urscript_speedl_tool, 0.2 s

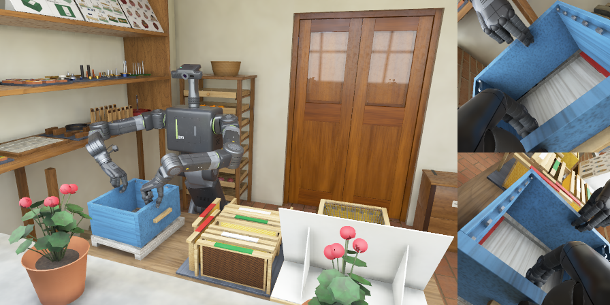R -502 590 1418, -1 100 -1, 91 0 -41, 12, tips 17 32 124, 24 59 125, 11 59 125, -10 43 56, -22 42 51. L -306 590 1263, -1 100 0, 91 1 -41, 12, tips 16 -33 124, 20 -59 125, 5 -59 126, -10 -43 56, -22 -42 51. Base. Camera 785, 0 27 96, 100 -1 0

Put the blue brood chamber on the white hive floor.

speedl(in_tool([-0.010, -0.001, 0.023, 0.01, -0.11, -0.03]), a=5) # right
rq_move(254) # right
set_thumb([0.000, 0.000, 0.000]) # right
set_index([0.000, 0.000, 0.000]) # right
set_middle([0.000, 0.000, 0.000]) # right
set_ring([0.000, 0.000, 0.000]) # right
set_little([0.000, 0.000, 0.000]) # right
speedl(in_tool([-0.007, 0.004, 0.024, 0.03, -0.12, -0.02]), a=5) # left
rq_move(255) # left
set_thumb([-0.007, 0.002, 0.001]) # left
set_index([-0.001, -0.010, 0.004]) # left
set_middle([-0.001, -0.014, 0.005]) # left
set_ring([0.000, 0.000, 0.000]) # left
set_little([0.000, 0.000, 0.000]) # left
set_base([0.000, 0.000, 0.00])
